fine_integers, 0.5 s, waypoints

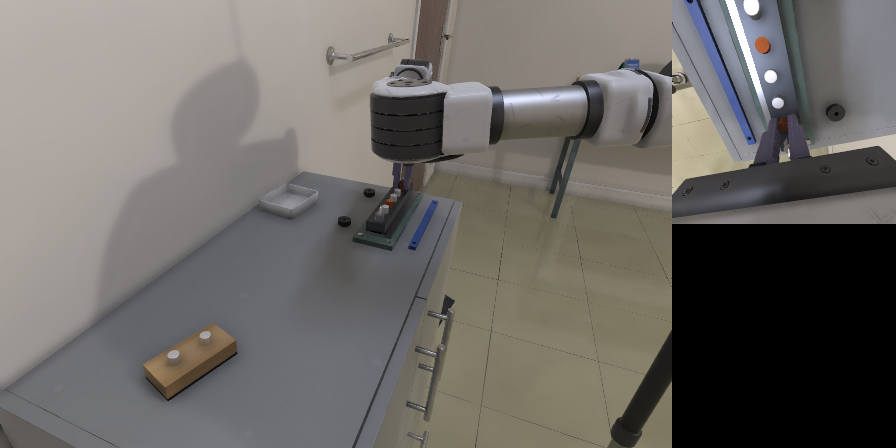R 685 -123 58, 0 0 -100, 98 20 0, 12. Base. Camera 322 676 419, 49 -73 -48, -82 -57 3
68481,-12303,5794,-19798,-24344,-24,1231,0,0,0

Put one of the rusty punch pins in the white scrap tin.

70720,-10690,11456,-19803,-24351,-17,48,-6,-8,0
